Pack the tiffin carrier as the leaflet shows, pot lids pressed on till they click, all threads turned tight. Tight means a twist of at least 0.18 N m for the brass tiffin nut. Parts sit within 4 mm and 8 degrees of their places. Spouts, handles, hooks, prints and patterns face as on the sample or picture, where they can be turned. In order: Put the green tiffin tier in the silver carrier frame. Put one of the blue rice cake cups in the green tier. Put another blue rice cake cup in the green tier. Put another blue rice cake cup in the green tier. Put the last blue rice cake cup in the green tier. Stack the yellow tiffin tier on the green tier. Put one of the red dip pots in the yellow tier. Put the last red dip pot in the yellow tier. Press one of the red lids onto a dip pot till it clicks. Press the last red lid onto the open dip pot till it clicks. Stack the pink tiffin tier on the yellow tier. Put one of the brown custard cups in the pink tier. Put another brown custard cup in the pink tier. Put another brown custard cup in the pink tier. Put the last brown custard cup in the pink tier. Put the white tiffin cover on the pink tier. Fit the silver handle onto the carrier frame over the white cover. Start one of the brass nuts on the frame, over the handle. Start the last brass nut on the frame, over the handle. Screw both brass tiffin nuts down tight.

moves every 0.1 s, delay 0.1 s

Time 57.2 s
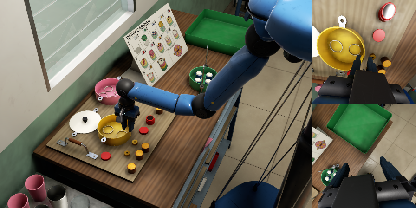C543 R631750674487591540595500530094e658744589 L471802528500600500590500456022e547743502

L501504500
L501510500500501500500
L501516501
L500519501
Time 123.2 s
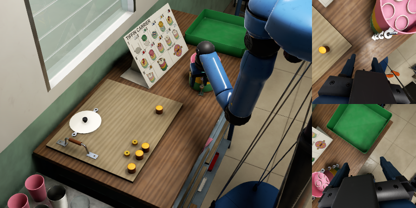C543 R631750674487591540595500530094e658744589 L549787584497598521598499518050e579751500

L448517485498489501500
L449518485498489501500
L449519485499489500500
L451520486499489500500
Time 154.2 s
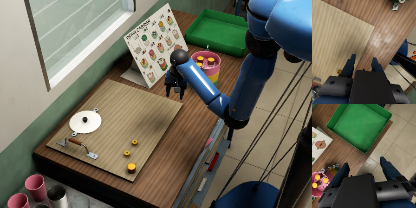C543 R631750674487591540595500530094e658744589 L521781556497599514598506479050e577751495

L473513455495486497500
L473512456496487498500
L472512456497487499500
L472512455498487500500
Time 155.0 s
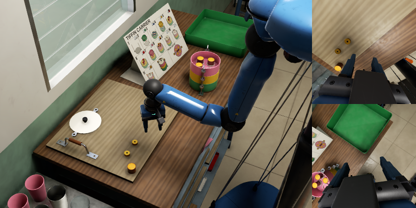C543 R631750674487591540595500530094e658744589 L497793516500600504598499521050e572751492

L472513456498487500500
L472514456498487500500
L473516458498489500500
L475518462498491500500
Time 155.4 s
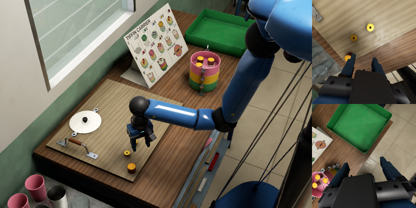C543 R631750674487591540595500530094e658744589 L484799497500600501592499540050e564749490

L483516474499495500500
L491513487
L495507495
L498502498
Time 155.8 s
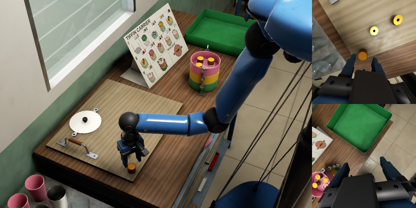C543 R630750674487591540595500530094e658744589 L477806485501600500588499548050e556748488

hold
hold
hold
L499505500
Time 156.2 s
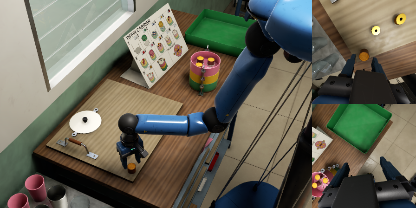C543 R631750674487591540595500530094e658744589 L476807484500600500588500548050e556747488

L500509500
L500514500
L500518500
L500515500
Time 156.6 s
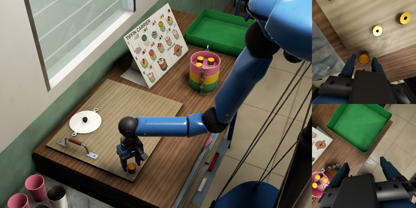C543 R631750674487591540595500530094e658744589 L476812484500600500588500548050e556747488

L500510500
L500505500
hold
hold
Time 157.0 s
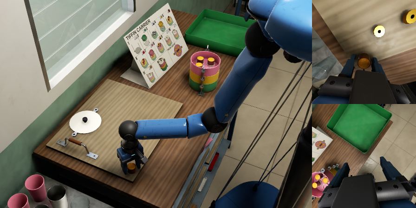C543 R631750674487591540595500530094e658744589 L476816484500600500588500548050e555747488

L500500500500500500482
hold
hold
hold
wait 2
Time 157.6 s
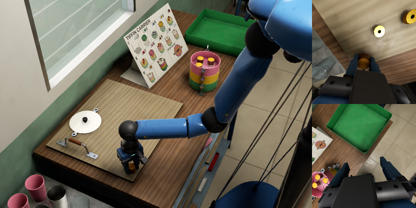C543 R631750674487591540595500530094e658744589 L476816484500600500588500548035e555747488

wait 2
L500492500
L502483504
L510477518
L518474533
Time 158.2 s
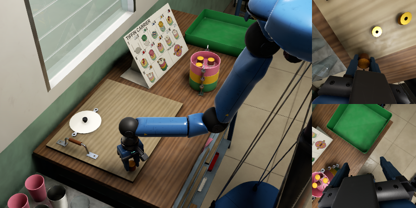C543 R630750674487591540595500530094e658744589 L477811486500600500588500548035e556747488

L523476541
L524479545500499500500
L524481546
L524482546
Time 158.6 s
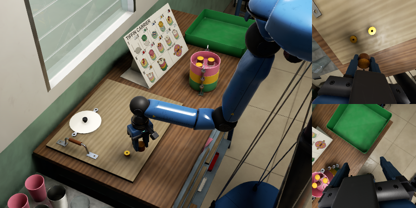C543 R631750674487591540595500530094e658744589 L487800504499600499588501548035e565750491

L525483546501499499500
L525482547
L525482547
L524482547501499500500
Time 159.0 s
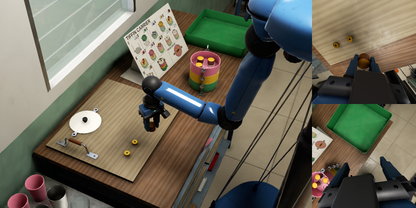C543 R630750674487591540595500530094e658744589 L498792524500600500587500549035e570751494

L524482547503499503500
L523482548505499506500
L523482549507499507500
L523482549508500506500
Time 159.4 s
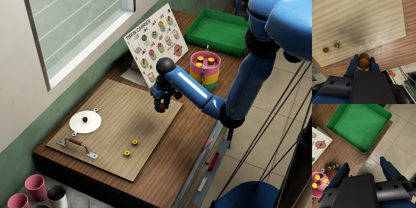C543 R631750674487591540595500530094e658744589 L509784545493600504586504550035e573751496

L524483548507500504500
L525483548505499501500
L526483548504499498500
L527484548
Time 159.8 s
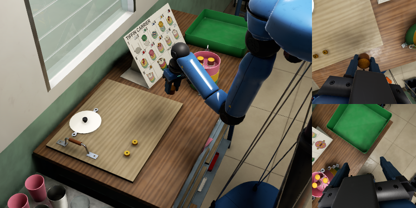C543 R631750674487591540595500530094e658744589 L521776566489599513586503552035e574750500

L528485547502500498500
L529485546502500497500
L530486545
L532487544501500498500
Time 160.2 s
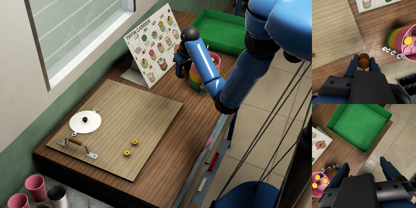C543 R631750674487591540595500530094e658744589 L534770587492599515586499552035e571748512

L534489543502499497500
L536492541
L539496539501500498500
L541500536500500497500
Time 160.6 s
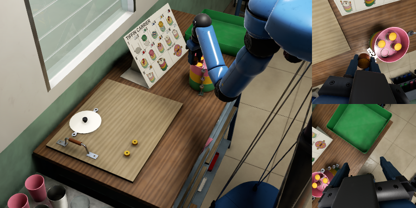C543 R631750674487591540595500530094e658744589 L550766605495599516585496553035e572743525

L540511533497499497500
L537522529493499497500
L528534520491500497500
L518541512490500498500
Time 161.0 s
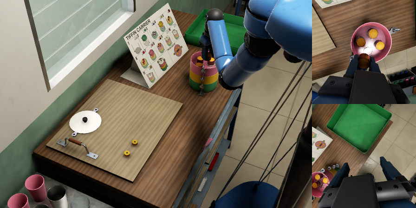C543 R631750674487591540595500530094e658744589 L567773619498600509584497554035e577738536

L508533505493500499500
L502519500
L500510499
L500506499
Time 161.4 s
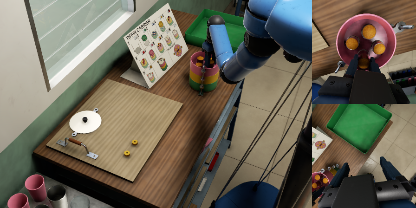C543 R631750675487591540595500530094e658744589 L571785621500600500584500554035e578735541

L500503500
L500502500
hold
hold
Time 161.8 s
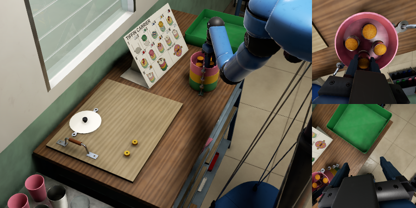C543 R631750674487591540595500530094e658744589 L571787621500600500584500554035e578735541

hold
hold
L500502499
L500505499
L500507500
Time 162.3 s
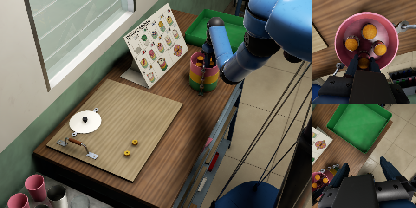C543 R631750674487591540595500530094e658744589 L571787621500600500584500554035e578735541

L500508500
L500507500
L500505500500500499510
L500503500500500500508
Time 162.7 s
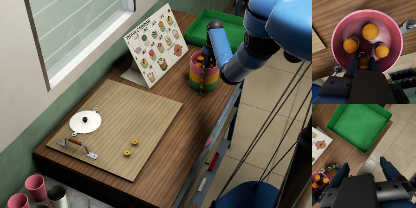C543 R631750674487591540595500530094e658744589 L571790621500600500584500554035e578735541

L500501500500500500500
hold
hold
hold
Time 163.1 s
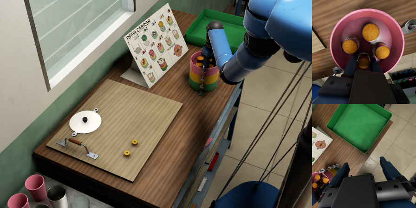C543 R631750674487591540595500530094e658744589 L571791621500600500584500554043e578735541

hold
hold
L500492499
L498482499
L491470497
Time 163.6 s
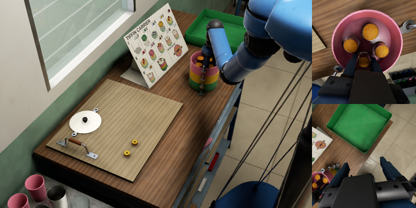C543 R631750674487591540595500530094e658744589 L571789621500600500584500554043e578735541

L481464494
L465476490502499502500
L452492487504498504495
L447500485505497504500
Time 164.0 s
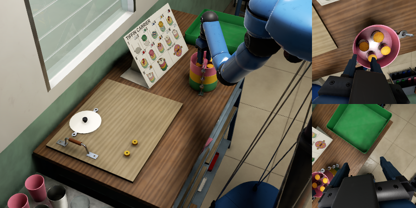C543 R631750674487591540595500530094e658744589 L562777618499600502584500554043e575735540

L446502485506497504500
L446503485506497504500
L447503485506497505500
L448503484505497505500
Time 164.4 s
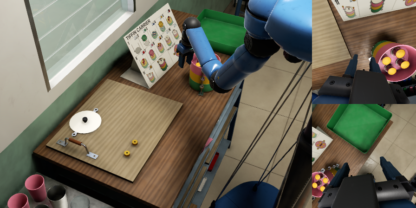C543 R630750674487591540595500530094e658744589 L535778611492599512581499559038e568739533

L448502484505498505500
L448502483506498505500
L448502482506497505500
L448502481505497505500
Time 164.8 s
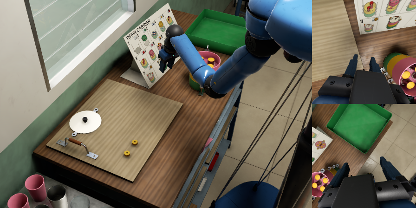C543 R631750674487591540595500530094e658744589 L511779604485597520579500561038e561740527

L449502480505497505500
L449501478505497505500
L450502477505497505500
L451502476506497505500
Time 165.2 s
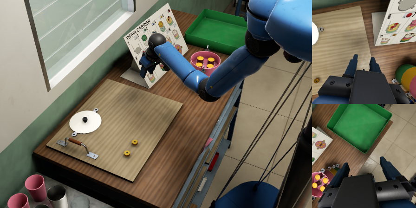C543 R631750674487591540595500530094e658744589 L488780595477594527576500565038e555740522

L451502475506497505500
L452501474505497506500
L453501472505497506500
L453501472505497505500
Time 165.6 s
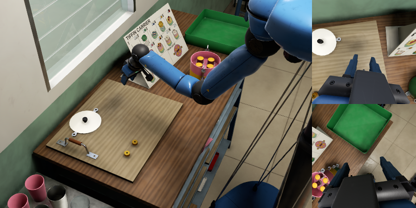C543 R631750674487591540595500530094e658744589 L466781584469589533573500568038e548739517

L453501471505497505500
L454502470505497506500
L455502470505497506500
L455501470504497505500
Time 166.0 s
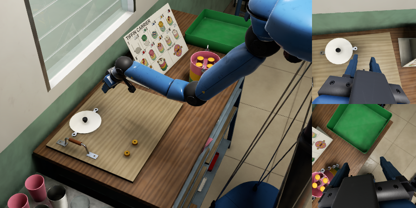C543 R631750674487591540595500530094e658744589 L445782572461583539570500571038e540737512

L454501470504498505500
L456504471504498505500
L460507473503498504500
L474511482502498502500
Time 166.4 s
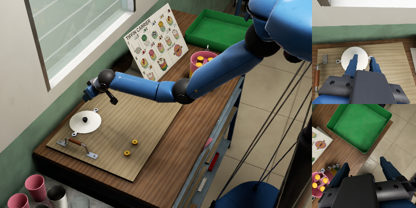C543 R631750674487591540595500530094e658744589 L425783559454578543568500574038e529731508

L488513491
L496509497
hold
hold
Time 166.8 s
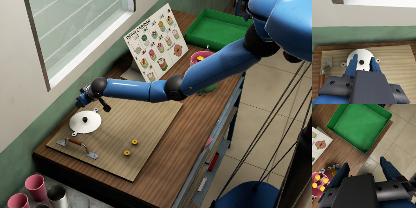C543 R630750674487591540595500530094e658744589 L419788555452577543567500574038e522725507

hold
R500500499 L501501500
R500505499e500505500 L500505500e501506500
R500513500e500513500 L500512500e500514500
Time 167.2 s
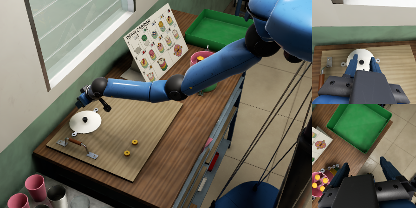C543 R631750674487591540595500530094e658744589 L419788555452577543567500574038e522725507

R500520500e500519500 L500520500e500519500
R500524501e500521498 L500524501e499520500
R500525501e501521498 L500525501e499519500
R500522500e500520499 L500522500e499519500
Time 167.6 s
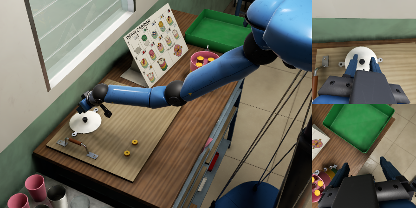C543 R631760674487591540595500530094e658752589 L419797555452577543567500574038e521732507

R500519499e500520500 L500519499e500520500
R500515499e499519502 L500515499e502522499
R500508500e499514504 L500509500e502518499
hold
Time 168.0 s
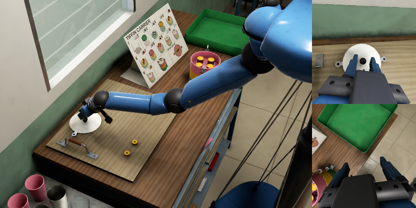C543 R631768674487591540595500530094e658761589 L419806555452577543567500574038e521741507

hold
hold
hold
L500501500
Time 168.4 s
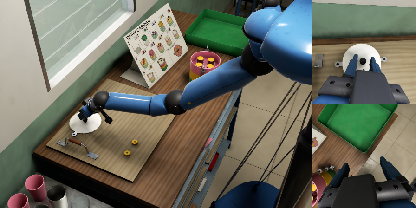C543 R631768674487591540595500530094e658762589 L419805555452577543567500574038e522743507

L500508500
L501516500
L501518500
L500516500500500500478
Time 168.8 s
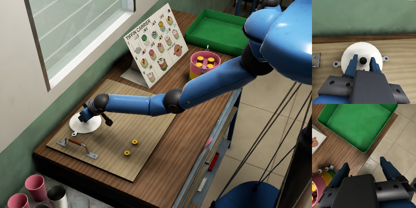C543 R631768674487591540595500530094e658762589 L419810555453577543567500574038e521742508

L500510500
hold
L500501500
hold
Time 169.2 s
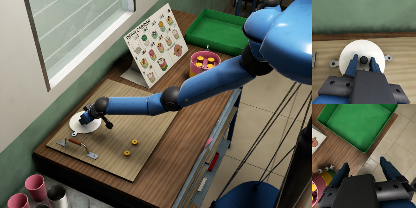C543 R630768674487591540595500530094e658762589 L419814555452577543567500574030e518739508

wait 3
L500500500500500500490
hold
hold
L500491500
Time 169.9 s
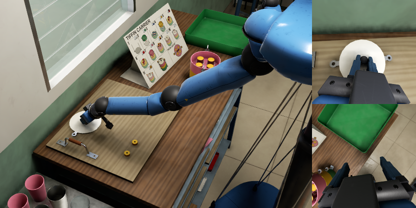C543 R631768674487591540595500530094e658762589 L419814555452577543567500574023e518739509

L503483502
L514478509
L526477517
L535477523500499501500
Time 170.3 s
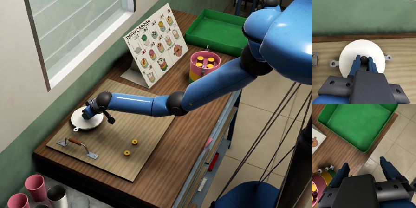C543 R630768674487591540595500530094e658762589 L423807558453577543567500574023e524745508

L540479527500498501500
L542481529500498500500
L542482529500498500500
L542483529501498500500
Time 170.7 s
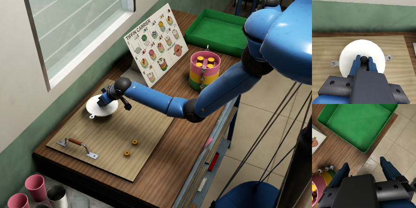C543 R631768674487591540595500530094e658762589 L441798569451577541565501576023e540756509

L543483529501498500500
L543483529500497500500
L543483530
L543483530500498500500
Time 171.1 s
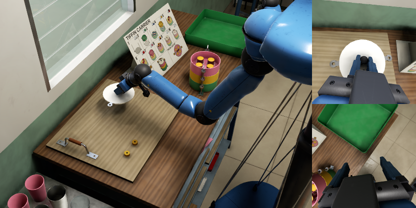C543 R630768674487591540595500530094e658762589 L461790581449577539561501579023e552761511

L542483529501498500500
L542483529501498500500
L542483529500498500500
L543484528500498500500
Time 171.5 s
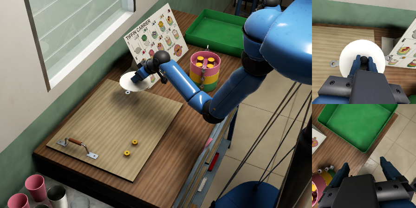C543 R631768674487591540595500530094e658762589 L480783594448576537558500581023e560763514

L544484527500498500500
L544485527500498499500
L545485526500497499500
L546486525500497500500
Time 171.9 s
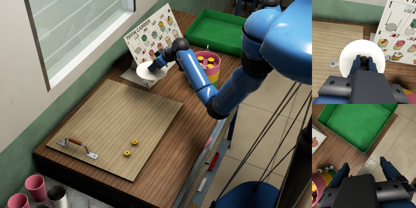C543 R631768674487591540595500530094e658762589 L500776606447577535555500583023e565762520

L546487524500498500500
L547488523500498500500
L548489522500498500500
L549491520500498500500
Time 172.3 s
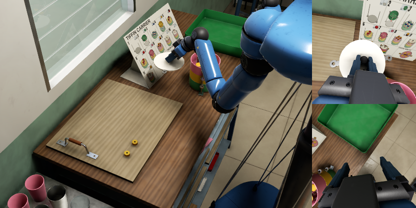C543 R631768674487591540595500530094e658762589 L521770616445577533552500586023e572761527

L550492519500498500500
L550493518500498500500
L551494516501498500500
L551495514501498500500
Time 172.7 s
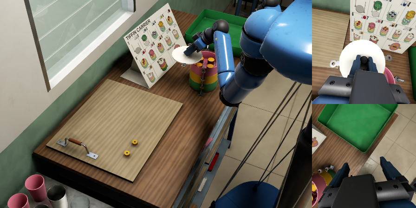C543 R631768674487591540595500530094e658762589 L543767624443576531549501587023e580758533

L549497513500498499500
L537498509500498499500
L522499505500499500500
L511500502
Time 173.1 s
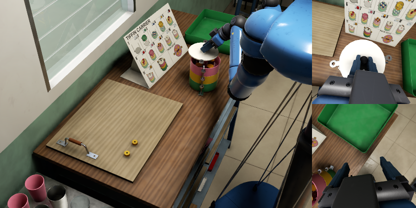C543 R631768674487591540595500530094e658762589 L562766628443577529546500589023e588755539

L505499501
L503499500
L503499500
hold
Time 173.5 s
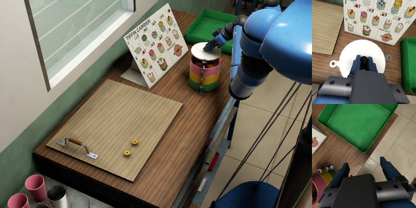C543 R630768674487591540595500530094e658762589 L565766629443577529546500589023e589754539

hold
L500500500
L500500500
hold
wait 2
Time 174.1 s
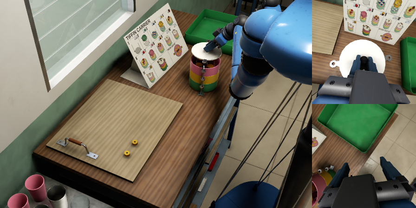C543 R631768674487591540595500530094e658762589 L565766629443577529546500589023e590754539

L500501500
L500503500
L500505500
L500504500
L500504500500500499500
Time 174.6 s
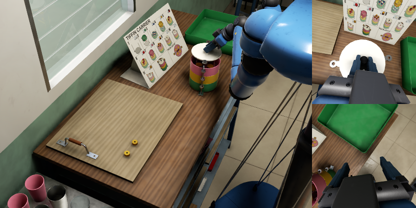C543 R631768674487591540595500530094e658762589 L565767629443577529546500589023e590754539

L501504500
L501504500
L500504500
L500505499
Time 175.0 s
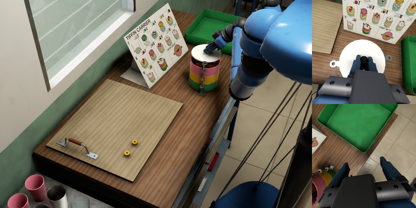C543 R631768674487591540595500530094e658762589 L565769629443577529546500589023e589755539

L500505499
L500504500
L500503500
hold
